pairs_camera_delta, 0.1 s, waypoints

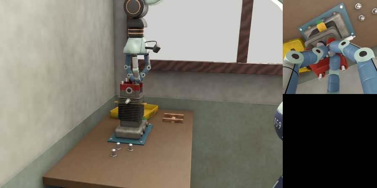R -17 -57 950, 0 97 26, -94 9 -34, 10, tips 0 -11 147, 16 -1 146, -2 11 144. Base. Camera 411, 1 -97 -25

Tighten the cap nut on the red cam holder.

position x=+0 y=+0 z=-4 rotation rx=+0.0 ry=+2.1 rz=+0.7 grip=+5 thumb thumb_x=+1 thumb_y=+22 thumb_z=-13 index index_x=-34 index_y=-1 index_z=-19 middle middle_x=+12 middle_y=-26 middle_z=-16 | base forward=+0 left=+0 turn_left=+0.0
